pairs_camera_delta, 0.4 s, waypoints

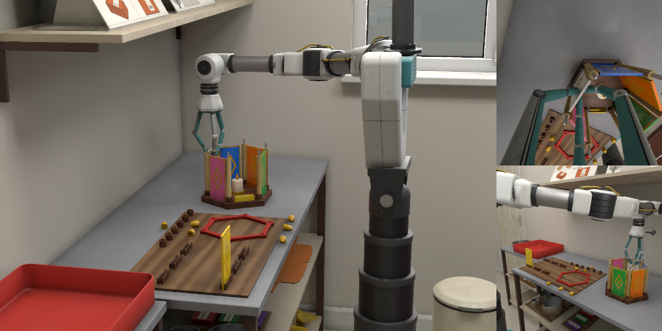R -122 -37 2558, 2 97 25, 97 4 -23, 9, tips 0 -7 200, 11 7 200, -11 7 200. Base. Camera 793, -1 -96 -27

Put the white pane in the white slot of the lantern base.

position x=+0 y=+5 z=+2 rotation rx=+0.0 ry=+0.0 rz=+0.1 grip=-9 thumb thumb_x=+0 thumb_y=+8 thumb_z=-3 index index_x=-2 index_y=-6 index_z=-1 middle middle_x=+2 middle_y=-6 middle_z=-1 | base forward=+0 left=+0 turn_left=+0.0
